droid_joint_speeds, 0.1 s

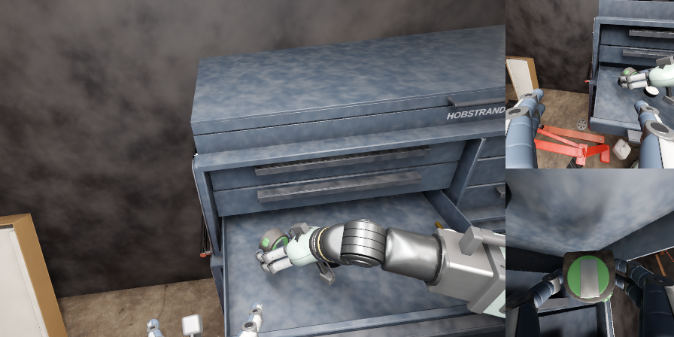R joints -24 97 38 -28 -54 -53, 651 -3 110, 76 -7 -64, 9 100 0, 64, tips 0 -42 145, 12 40 147, -12 38 146. L joints 28 107 24 54 -78 26, 594 239 219, 69 -53 -50, -62 -78 -2, 126, tips 0 75 145, 12 -74 147, -12 -74 147. Torso joints 704. Camera 366 353 660, 55 -59 -59, -77 -64 -8

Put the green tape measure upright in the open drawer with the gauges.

[0.00, -0.30, 0.006, -0.09, 0.27, 0.13, 0.61, 0.000, 0.000, 0.000, 0.000, 0.000, 0.000, 0.000, 0.000, 0.000, 0.00, 0.00, 0.000, 0.00, 0.00, 0.00, 0.00, 0.000, 0.000, 0.000, 0.000, 0.000, 0.000, 0.000, 0.000, 0.000, 0.000]
